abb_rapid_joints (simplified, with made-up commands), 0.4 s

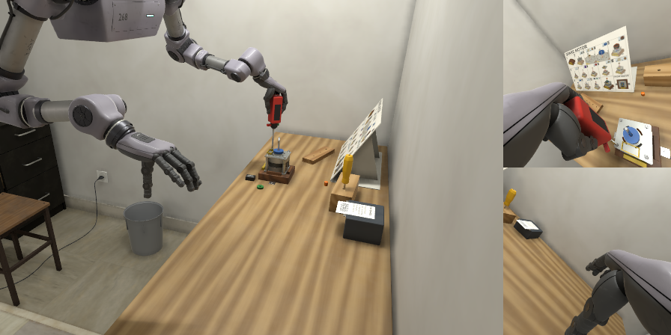R joints -40 8 137 0 -40 0, 323 -290 287, 35 -8 -93, 93 13 34, 96, tips 15 -12 123, 26 105 124, 5 106 125, -16 106 122, -40 102 103. L joints -29 46 121 4 -70 76, 352 479 263, 2 -3 -100, -71 -71 0, 35, tips 11 -19 123, 22 -68 125, 5 -70 125, -12 -43 56, -28 -40 51. Torso joints 698. Base. Camera 698 -911 658, -27 87 -41, 95 31 3
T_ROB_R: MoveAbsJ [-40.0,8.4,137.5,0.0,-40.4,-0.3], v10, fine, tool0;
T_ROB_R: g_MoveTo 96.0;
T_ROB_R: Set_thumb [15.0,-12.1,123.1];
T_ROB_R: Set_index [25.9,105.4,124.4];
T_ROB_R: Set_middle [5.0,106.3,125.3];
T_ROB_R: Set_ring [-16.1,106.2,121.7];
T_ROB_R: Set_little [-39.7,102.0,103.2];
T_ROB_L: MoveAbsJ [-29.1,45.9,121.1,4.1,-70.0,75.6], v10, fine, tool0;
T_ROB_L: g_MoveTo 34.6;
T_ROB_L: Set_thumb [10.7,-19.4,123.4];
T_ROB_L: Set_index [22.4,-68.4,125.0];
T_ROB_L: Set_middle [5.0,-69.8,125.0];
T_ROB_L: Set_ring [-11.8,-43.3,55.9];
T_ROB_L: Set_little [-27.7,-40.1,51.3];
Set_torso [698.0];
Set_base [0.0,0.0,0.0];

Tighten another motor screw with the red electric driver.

T_ROB_R: MoveAbsJ [-40.3,9.0,137.7,-0.2,-40.3,0.5], v10, fine, tool0;
T_ROB_L: MoveAbsJ [-28.5,43.1,119.6,2.9,-69.3,73.7], v30, fine, tool0;
T_ROB_L: g_MoveTo 20.1;
T_ROB_L: Set_thumb [23.3,-79.9,88.3];
T_ROB_L: Set_index [19.7,-37.9,111.1];
T_ROB_L: Set_middle [5.0,-39.7,110.0];
T_ROB_L: Set_ring [-11.7,-42.8,55.9];
T_ROB_L: Set_little [-27.4,-39.8,51.6];
Set_torso [696.9];
Set_base [0.1,0.2,0.0];
